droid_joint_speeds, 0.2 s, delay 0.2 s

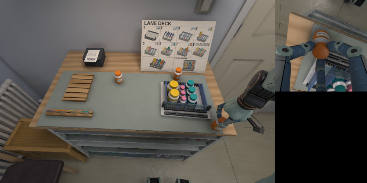R joints 26 10 128 6 35 -112, 312 -155 949, 0 0 -100, 15 99 0, 28, tips 0 -22 146, 18 11 147, -20 11 146. Torso joints 272. Base. Head 3 54. Camera 46 214 1512, 59 3 -81, 5 -100 0

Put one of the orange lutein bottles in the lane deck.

[-0.21, -0.11, -0.35, -0.09, 0.44, 0.36, 0.91, 0.000, 0.000, 0.000, 0.000, 0.000, 0.000, 0.000, 0.000, 0.000, 0.000, 0.000, 0.000, 0.00, 0.00, 0.00]
